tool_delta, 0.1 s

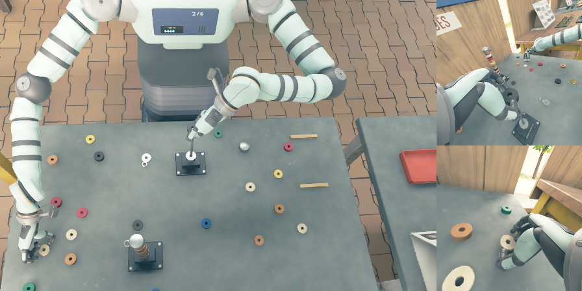R -399 1140 179, 39 88 -26, -56 0 -83, 26, tips 13 13 90, 13 66 92, 5 37 63. L 13 887 471, -42 88 20, 42 0 91, 16, tips 14 -19 91, 14 -58 92, 5 -38 53. Base. Camera 1142, 9 90 43, 100 -10 0

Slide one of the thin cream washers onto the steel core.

R498500505500500500499t500500500i500500500m500500499 L494500512500500500485t500494498i501509497m500500500 B500500500
